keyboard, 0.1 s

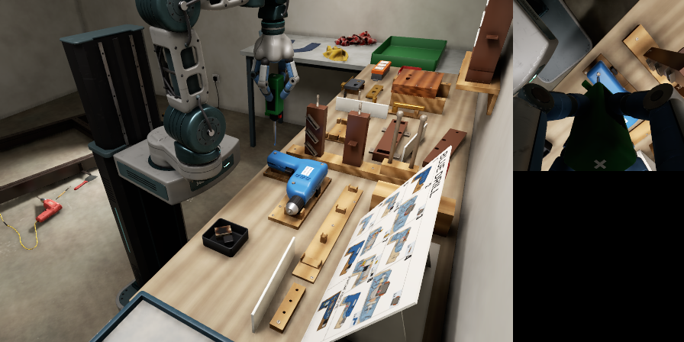R 38 353 938, 1 100 1, 87 0 -50, 34, tips 0 -25 156, 26 0 157, 0 28 157, -27 0 157. Base. Camera 624, -2 55 83, 100 3 0

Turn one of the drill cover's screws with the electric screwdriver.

> x15
